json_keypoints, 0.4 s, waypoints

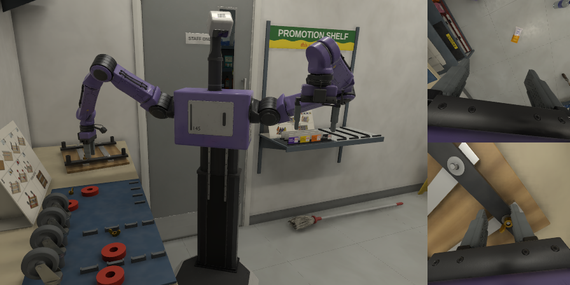R 76 -639 67, 0 0 -100, 98 22 0, 40. L 436 391 358, 0 0 -100, 0 100 0, 94. Base. Camera 1354 277 550, -94 -20 -27, -21 98 2
{"right": {"points": [76.6, -639.0, 187.0, 46.8, -645.5, 67.1, 105.5, -632.6, 66.9]}, "left": {"points": [436.1, 391.2, 477.7, 436.2, 448.3, 357.7, 436.2, 334.3, 357.6]}, "base": [0.0, 0.0, 0.000]}

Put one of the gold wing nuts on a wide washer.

{"right": {"points": [91.6, -659.5, 186.9, 62.1, -665.9, 66.9, 121.1, -652.8, 66.9]}, "left": {"points": [436.6, 391.5, 477.1, 436.8, 448.5, 357.1, 436.8, 334.5, 357.1]}, "base": [0.1, 0.0, 0.000]}
